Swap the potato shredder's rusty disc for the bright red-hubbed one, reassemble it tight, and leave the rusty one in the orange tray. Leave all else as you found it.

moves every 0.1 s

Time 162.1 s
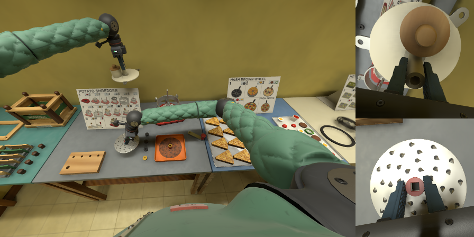C548 R420667351453588488474500597027e570613366 L417589434500600500476500597024e358538320 E486547

R524464527500498500500
R525463528500498500500
R525463527500498500500
R525463527500498500500
R525464527500498500500
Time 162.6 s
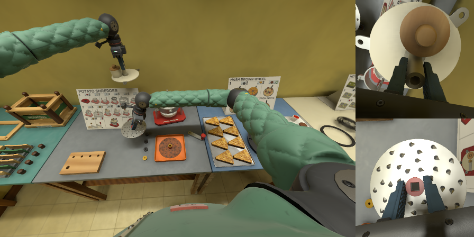C548 R433649366454588486471500596027e583600369 L417589433500600500476500597024e358538320 E486547

R525463528500498500500
R524464526500498500500
R525463528500498500500
R525464527500498500500
R525464527500498500500
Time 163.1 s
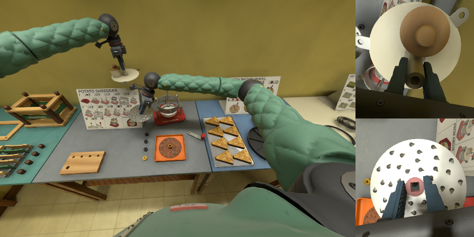C548 R445632379454588484468500595027e595588370 L417589433500600500476500597024e358538320 E486547

R525464527500498500500
R524464527500498500500e511482501
R524464527500498500500
R525464528500498500500
R526471529500498500500
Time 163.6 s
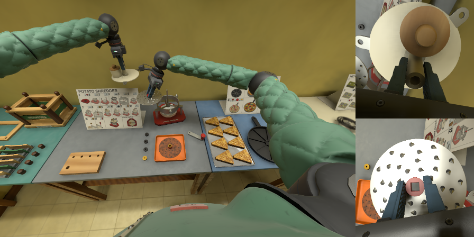C548 R459612396455587482464500593027e604578370 L417589433500600500476500597024e358538320 E486547

R528476532500498500500
R531487535500497500500
R531499536
R530509535500498500500
R530516533501498500500
